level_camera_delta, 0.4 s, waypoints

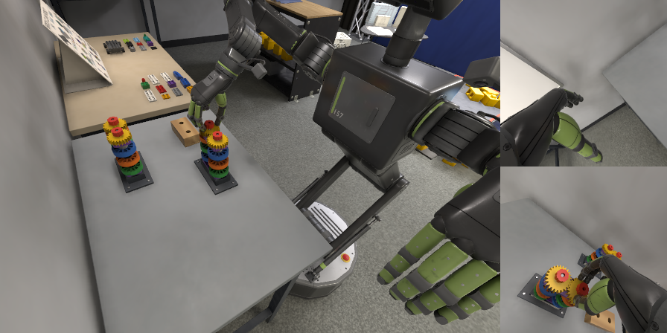R -83 384 536, -1 100 0, -86 -1 -51, 29, tips 15 25 124, 23 68 126, 6 68 125, -10 40 66, -21 39 60. L 221 256 121, 0 100 0, 85 0 53, 96, tips 15 12 123, 21 -106 124, 4 -106 125, -13 -107 122, -28 -104 102. Base. Camera 565, 5 71 70, 100 -7 0

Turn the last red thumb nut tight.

R501501503500423500499t500499500i500500500m500500500r500500500l501500500 L500500500 B500500500
